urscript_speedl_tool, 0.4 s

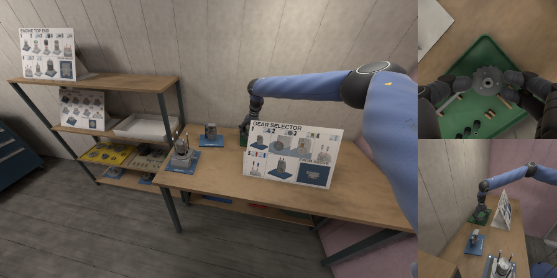R 274 591 770, -1 100 0, -52 0 85, 46, tips 0 -35 159, 15 33 160, -15 33 160. Base. Camera 1453, 0 62 79, 100 0 0

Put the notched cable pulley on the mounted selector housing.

speedl(in_tool([-0.001, 0.002, -0.137, 0.00, 0.00, 0.00]), a=5)
rq_move(204)
set_thumb([0.000, 0.000, 0.000])
set_index([0.000, 0.000, 0.000])
set_middle([0.000, 0.000, 0.000])
set_base([0.000, 0.000, 0.000])
